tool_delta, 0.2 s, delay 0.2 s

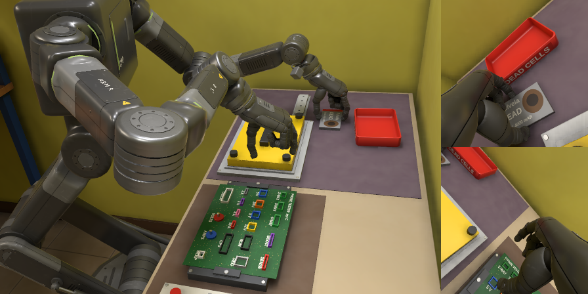R 63 528 818, 0 100 0, 100 0 1, 46, tips 15 5 124, 15 89 125, 6 44 74, -10 40 66, -21 39 60. L 257 632 1136, 0 100 0, -96 0 28, 34, tips 15 -12 124, 15 -79 125, 7 -44 70, -10 -40 62, -21 -40 55. Base. Camera 636, -5 53 85, 100 10 0

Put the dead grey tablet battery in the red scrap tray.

R500500500500500500499t500500500i500500500m500499499r500500500l500500500 L500499474500500500485t501479497i502522496m500500496r500500496l500499497 B500500500
